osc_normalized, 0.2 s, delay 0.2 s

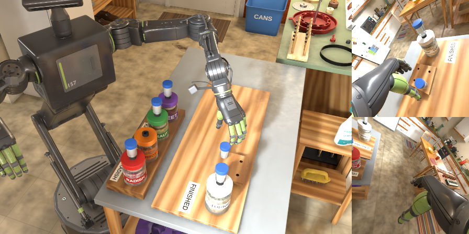R 359 -351 281, 0 0 -100, 100 0 0, 96, tips 15 -12 123, 21 106 124, 4 106 125, -13 107 122, -28 104 102. L 599 254 152, 0 1 -100, -98 22 0, 76, tips 15 -1 126, 21 -89 125, 4 -94 125, -12 -94 122, -28 -90 109. Base. Camera 1112 -414 991, -56 48 -68, 65 76 0

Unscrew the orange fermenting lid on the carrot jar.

[0.000, 0.000, 0.000, 0.000, 0.000, 0.000, -1.00, 0.000, 0.000, 0.000, 0.000, 0.000, 0.000, 0.000, 0.000, 0.000, 0.000, 0.000, 0.000, 0.000, 0.000, 0.000, -0.090, -0.090, 0.017, -0.008, 0.009, -0.342, -0.25, 0.001, -0.030, 0.004, 0.000, 0.016, 0.001, 0.000, 0.000, 0.000, 0.000, -0.001, 0.001, 0.000, 0.000, 0.000, 0.000, 0.000, 0.000]
